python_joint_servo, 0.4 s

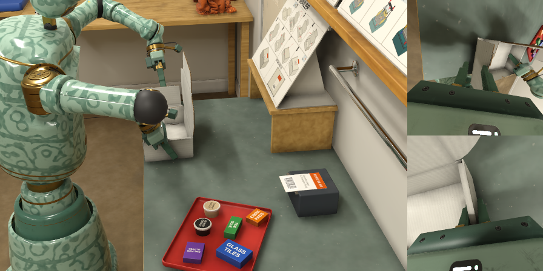R joints 105 33 -121 133 68 -90 141, 438 -129 20, 49 1 -87, -2 -100 -2, 13. L joints 110 71 -108 123 123 -58 56, 440 206 108, 10 -57 -82, -7 -82 57, 30. Torso joints 244. Base. Camera 337 -1615 933, 12 86 -50, 99 -15 -3
right.servo_j([1.838, 0.578, -2.120, 2.326, 1.182, -1.577, 2.463])
right.gripper.move(0.013)
left.servo_j([1.917, 1.238, -1.884, 2.141, 2.154, -1.018, 0.971])
left.gripper.move(0.030)
torso.move(0.244)
base.move(0.000, 0.000, 0.000)

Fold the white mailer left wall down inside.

right.servo_j([1.811, 0.574, -2.136, 2.315, 1.128, -1.591, 2.486])
left.servo_j([1.959, 1.074, -1.906, 2.176, 2.057, -0.922, 1.156])
left.gripper.move(0.079)
base.move(0.000, 0.000, 0.001)
